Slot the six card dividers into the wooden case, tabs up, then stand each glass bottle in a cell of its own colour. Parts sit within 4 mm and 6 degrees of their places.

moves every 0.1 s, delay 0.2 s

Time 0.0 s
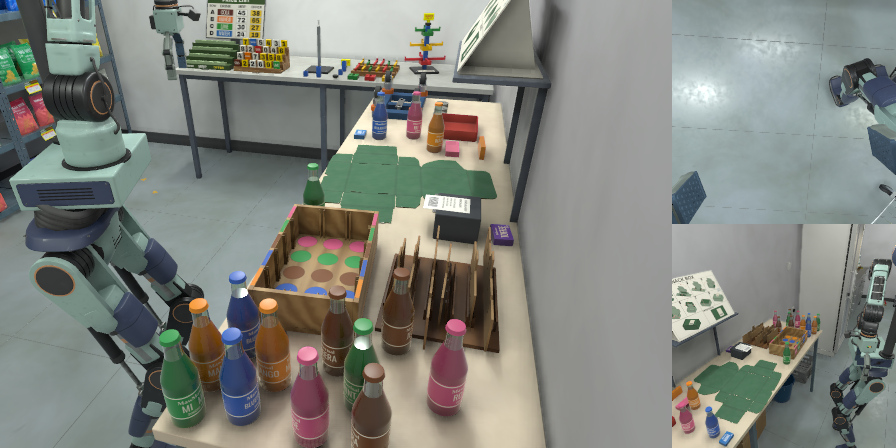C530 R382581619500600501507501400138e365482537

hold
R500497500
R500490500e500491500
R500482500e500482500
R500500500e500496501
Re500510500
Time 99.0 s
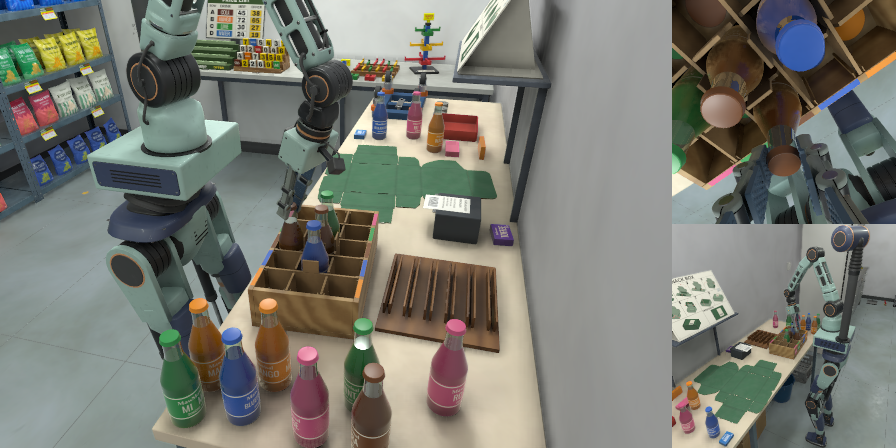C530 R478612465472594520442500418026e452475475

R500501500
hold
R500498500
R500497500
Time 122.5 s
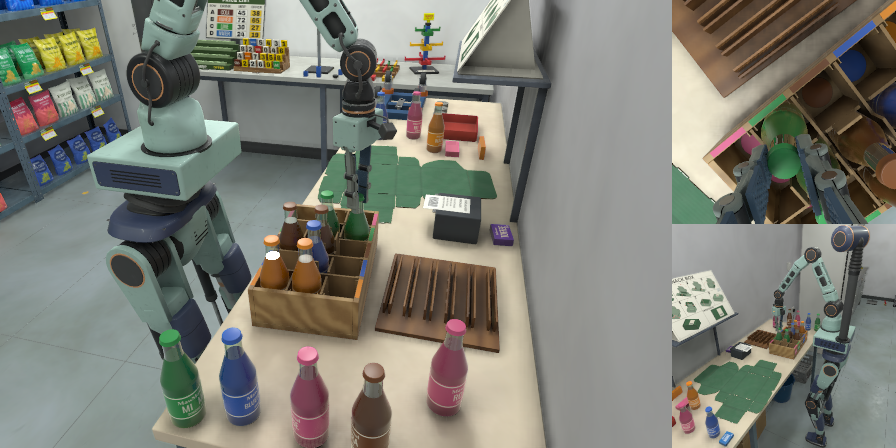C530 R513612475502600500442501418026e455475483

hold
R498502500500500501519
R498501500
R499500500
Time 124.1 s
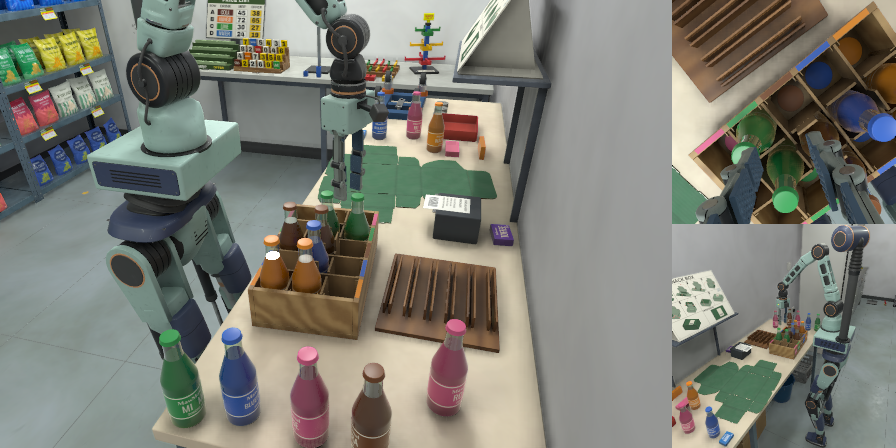C530 R508600465502600499443500418045e444470482

R477501452
R478501453
R478501452
R477501453
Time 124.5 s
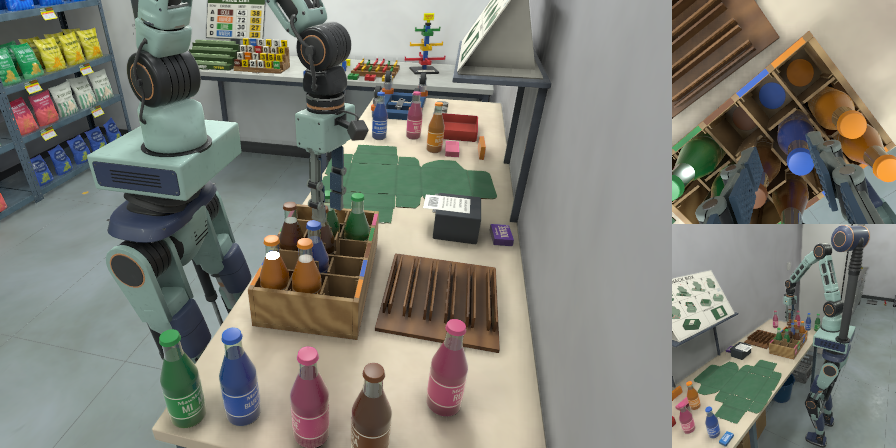C530 R496600442502600500443501418045e441470476

R477501452
R477501453
R478501454
R478501453
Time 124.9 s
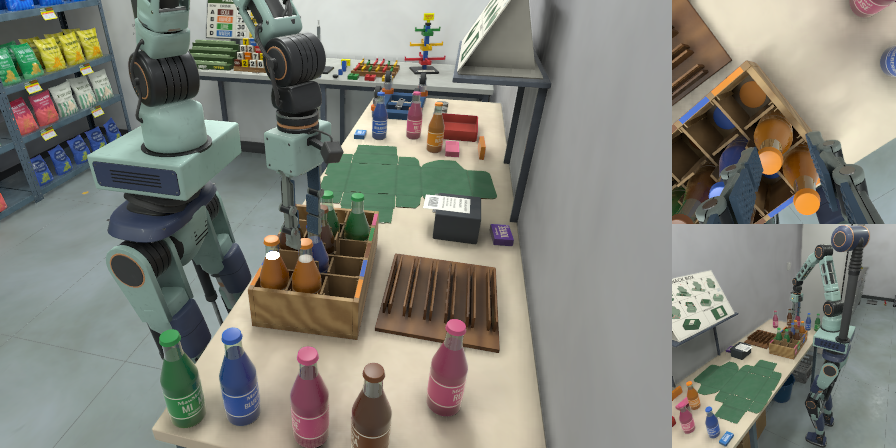C530 R486601421501600500443501418045e440472468

R477501453
R477501453
R478501453500500501500
R479501455e494514473
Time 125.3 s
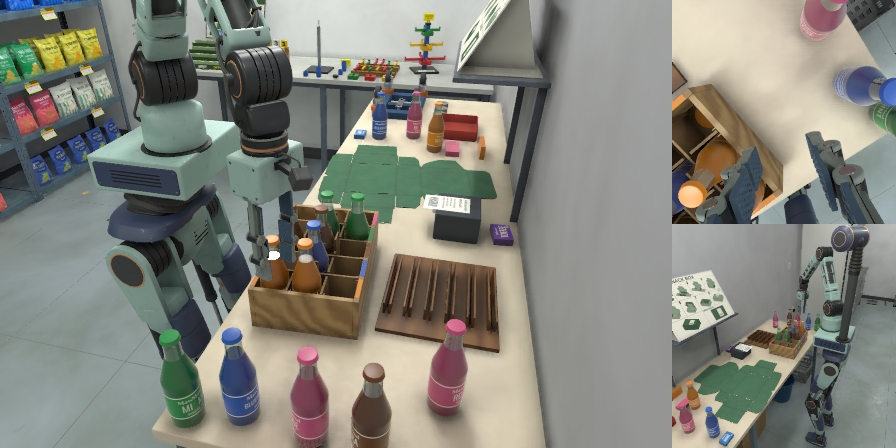C530 R477601403501600500443500418045e439476458

R482501461
R484501468
R491504480
R496507490
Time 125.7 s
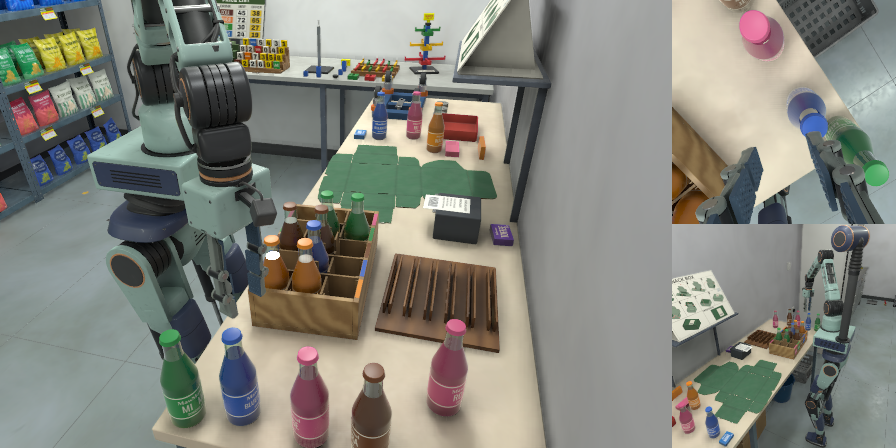C530 R467602382500600500443501418045e437482446

R499505497
hold
hold
hold
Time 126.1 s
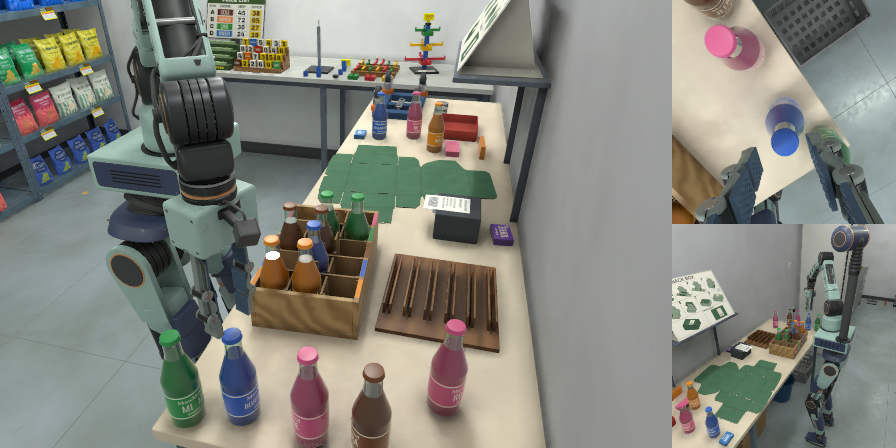C530 R463604375500600500443500418045e436484442

R500509500
R500517500
R500521500
R500521500
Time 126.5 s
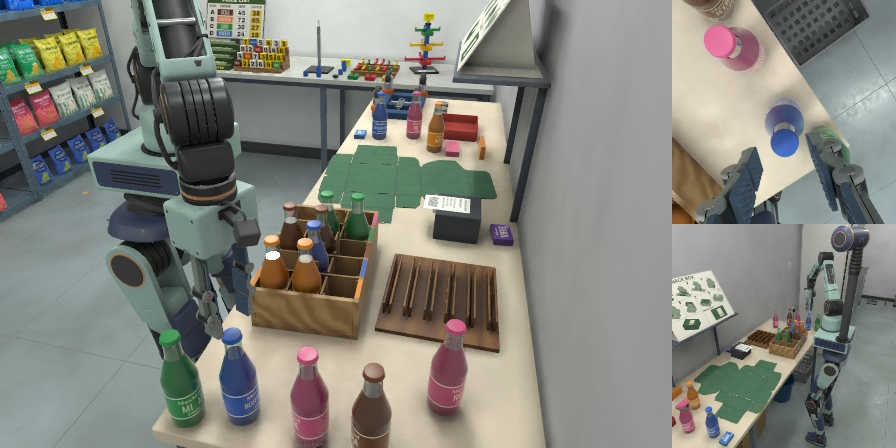C530 R463605375500600500443500418045e437485442

R500516500
R500510500499500500469
R500505500
R500502501500500500500
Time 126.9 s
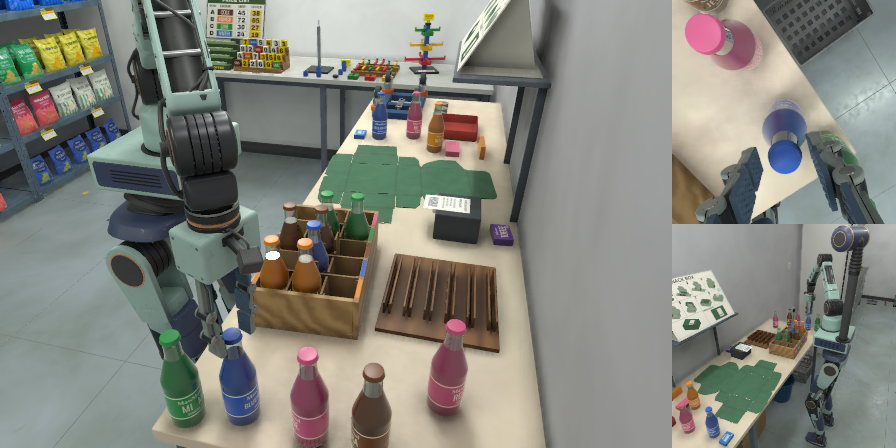C530 R463614375500600500443500418045e438488438

R500501500
hold
hold
hold
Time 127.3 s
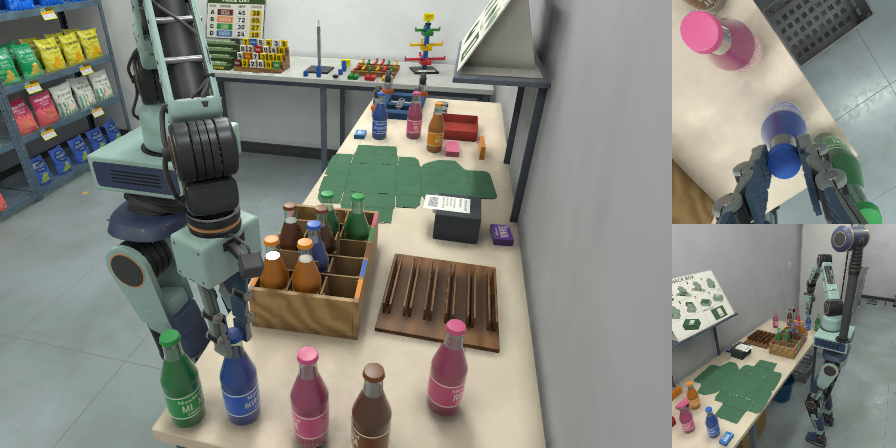C530 R463615375500600499443500418026e438489438

R500500500
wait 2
R500487500
R500473500
R501457501
R501449503
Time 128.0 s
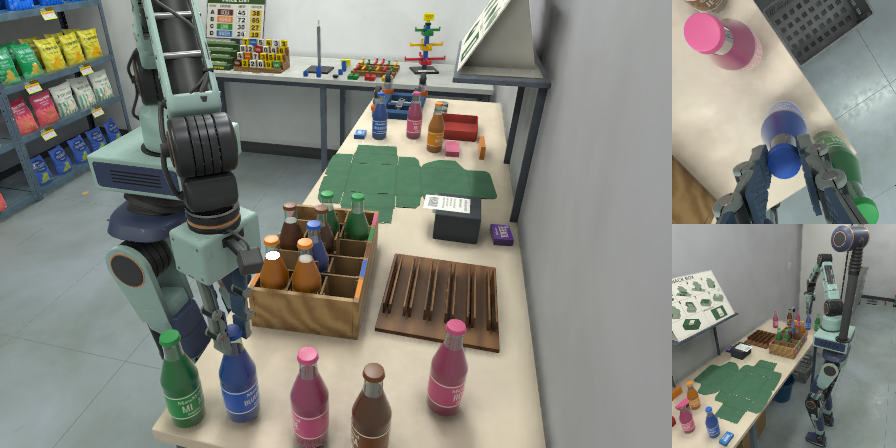C530 R463612375500600499443500418026e438488439

R505445508
R509449515
R515455523
R519461529
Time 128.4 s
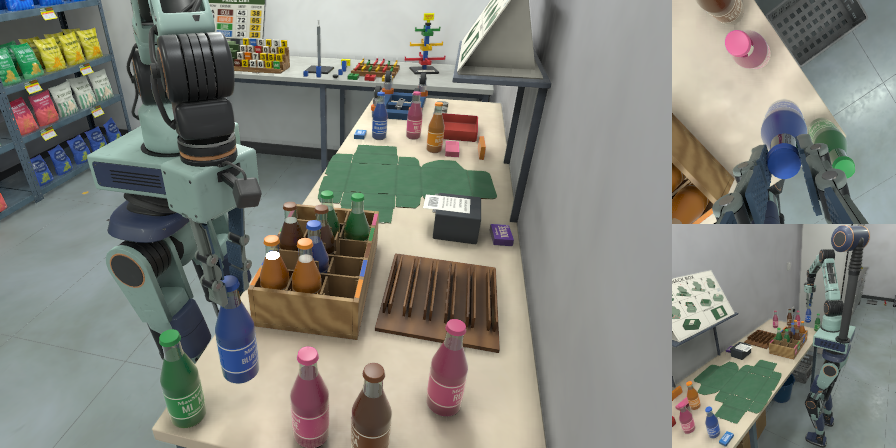C530 R464593377500600499443500418026e435480448

R522468535
R524474539
R526480543
R527483544
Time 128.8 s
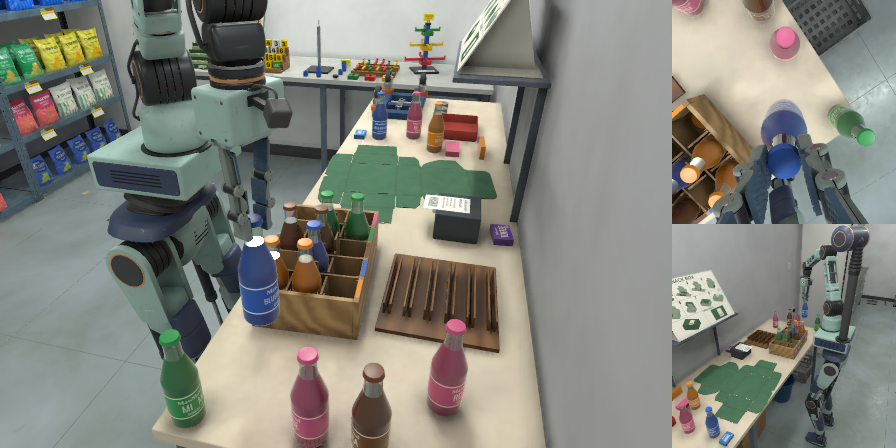C530 R472575389500600499443499418026e433472461

R527485544
R527485543
R527485543
R528486544
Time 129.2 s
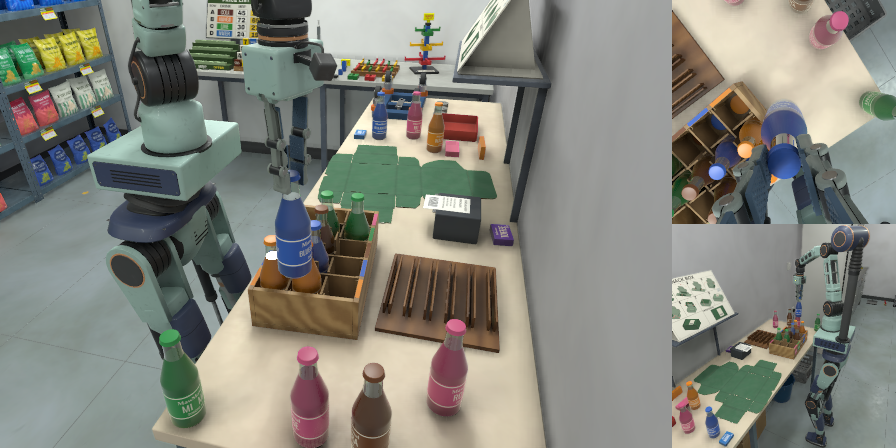C530 R486567410500600499443499418026e432468473

R528489545500500499500
R527495544
R524509539
R521524533
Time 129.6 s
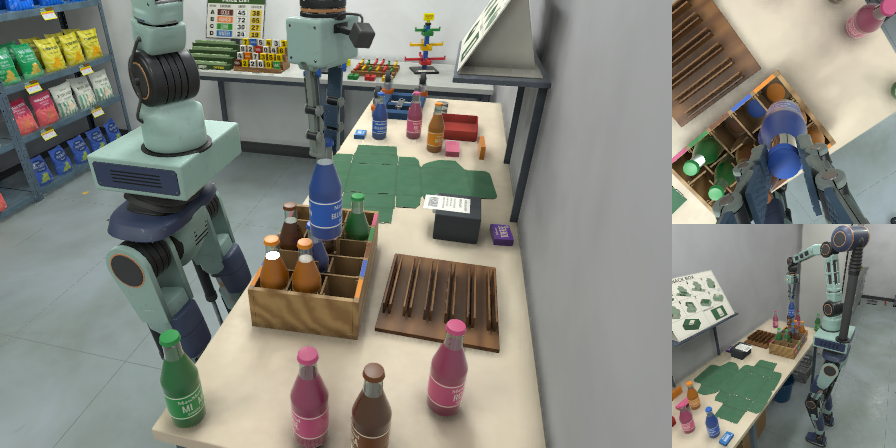C530 R498562430501600499443499418026e430466481

R515532522
R507532511
R502524504
R500514501
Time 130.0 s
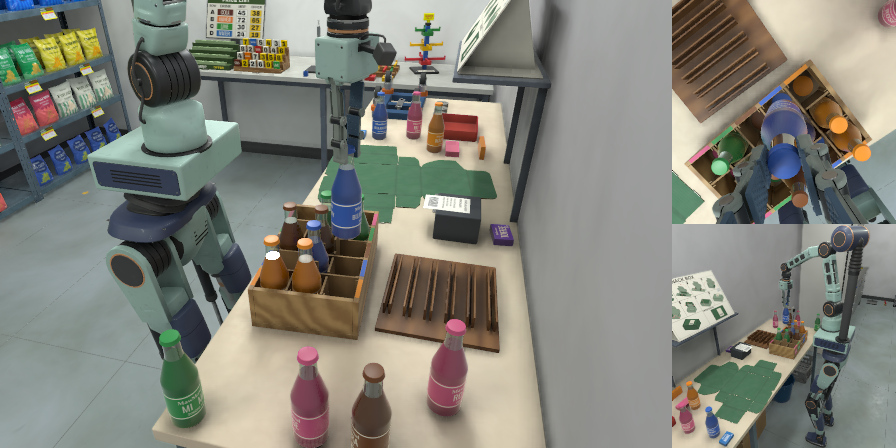C530 R506573442501600499443500418026e434467482

R499506500
hold
hold
hold
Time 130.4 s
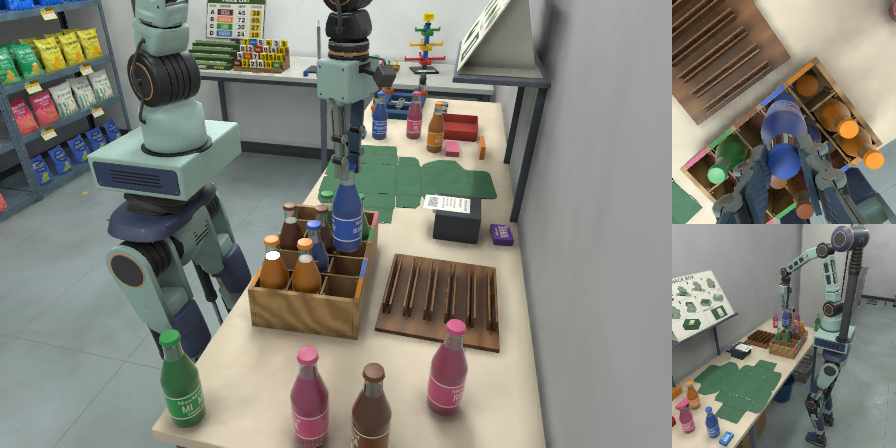C530 R506579443501600499443500418026e437468480

R500508500
R500518499501500500500
R500523500
R500523500
R500524500
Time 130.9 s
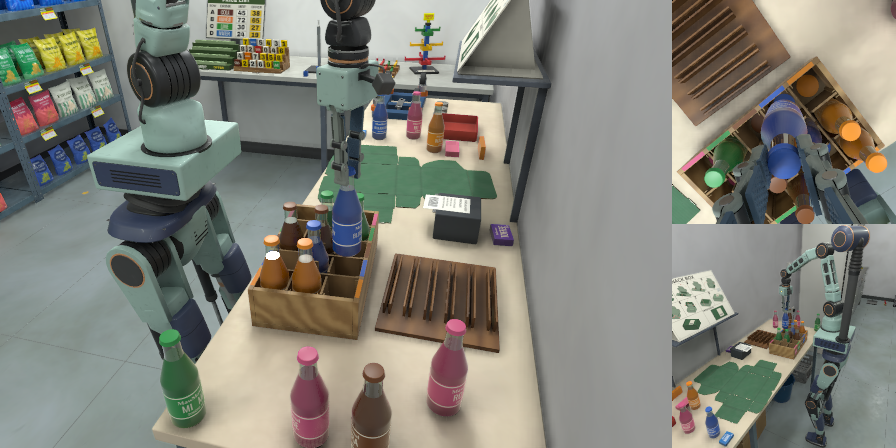C530 R506583443501600500443500418026e439469478

R500526500e511507488
R500532500
R500535500
R499532501
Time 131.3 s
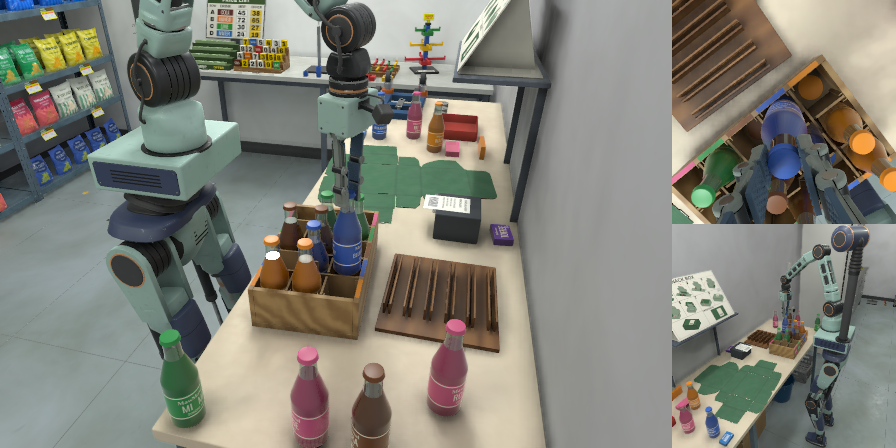C530 R507595443501600500443500418026e444471474

R500526500
R499518500
R500510500
R500504500
